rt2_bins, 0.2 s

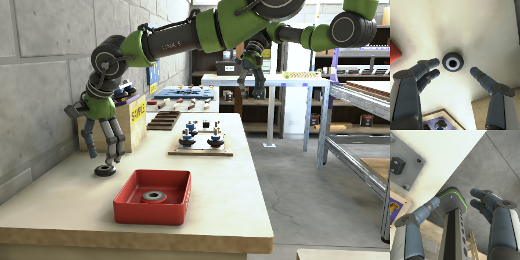R 452 -374 127, 0 0 -100, -45 -89 0, 58, tips 0 -38 145, 12 37 146, -12 37 147. L 658 256 46, -3 1 -100, 96 -29 -3, 58, tips 0 38 146, 12 -37 147, -12 -37 147. Base. Camera 176 871 291, 36 -90 -24, -93 -37 0

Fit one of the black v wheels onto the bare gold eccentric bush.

0 128 128 128 128 128 128 138 128 128 128 128 128 128 128 128 128 126 128 115 130 129 128 137 128 128 128 128 128 128 128 128 128 128 128 128
